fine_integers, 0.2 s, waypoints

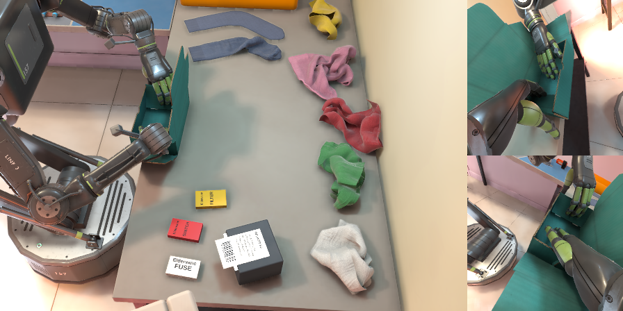R 401 -117 763, -25 -7 -96, 3 100 -8, 29, tips 55 104 74, 27 143 96, 5 153 102, -18 145 97, -39 123 85. L 396 100 805, 3 -4 -100, -55 83 -5, 80, tips 15 1 125, 21 -90 126, 4 -97 125, -13 -107 121, -28 -96 106. Base. Camera 699 -933 1853, -3 61 -79, 100 6 0
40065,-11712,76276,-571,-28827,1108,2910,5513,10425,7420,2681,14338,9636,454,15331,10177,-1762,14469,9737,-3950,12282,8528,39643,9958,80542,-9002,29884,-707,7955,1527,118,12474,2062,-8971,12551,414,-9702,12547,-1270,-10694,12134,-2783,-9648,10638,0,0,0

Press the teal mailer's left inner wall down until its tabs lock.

39614,-12121,75296,-532,-28409,1705,2661,5504,10431,7416,2689,14340,9632,482,14781,10749,-1668,13881,10350,-3981,12232,8571,40133,10298,80371,-7323,30458,-696,7317,1522,-311,12467,2062,-7871,12551,411,-10260,12549,-1266,-10668,12140,-2796,-10038,10451,2,4,4
